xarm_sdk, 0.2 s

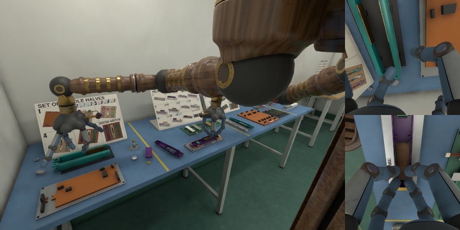R 559 -92 857, -1 0 -100, 80 -60 0, 20, tips 0 -20 179, 19 0 178, 0 19 179, -19 0 179. L 599 642 914, 0 0 -100, -70 -71 0, 47, tips 0 34 179, 146 0 157, 0 -33 179, -144 0 159. Base. Camera -125 494 1339, 84 -38 -39, -40 -91 2
right.set_servo_cartesian([558.6, -92.1, 857.2, -179.8, 0.4, 53.0])
right.set_gripper_position(87)
right.move_thumb(0.0, -20.4, 178.6)
right.move_index(19.2, -0.4, 178.3)
right.move_middle(-0.4, 19.2, 178.7)
right.move_ring(-19.4, 0.1, 178.7)
left.set_servo_cartesian([598.6, 642.1, 914.5, 180.0, 0.1, -44.7])
left.set_gripper_position(205)
left.move_thumb(0.0, 33.5, 178.8)
left.move_index(146.2, 0.2, 157.1)
left.move_middle(-0.1, -33.1, 178.8)
left.move_ring(-144.1, -0.1, 159.3)
base.move(0.0, 0.0, 0.0)

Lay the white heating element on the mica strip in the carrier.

right.set_servo_cartesian([557.3, -81.3, 856.5, -179.8, 0.5, 53.0])
right.set_gripper_position(204)
right.move_thumb(0.0, -34.4, 178.6)
right.move_index(35.1, -0.4, 178.3)
right.move_middle(-0.4, 35.2, 178.7)
right.move_ring(-34.4, 0.1, 178.7)
left.set_servo_cartesian([598.7, 642.2, 914.3, 180.0, 0.1, -44.7])
left.set_gripper_position(206)
left.move_thumb(0.0, 33.8, 177.9)
left.move_index(146.3, 0.2, 157.0)
left.move_middle(-0.1, -33.5, 179.0)
left.move_ring(-146.6, -0.2, 156.9)
base.move(-0.2, 0.1, 0.0)
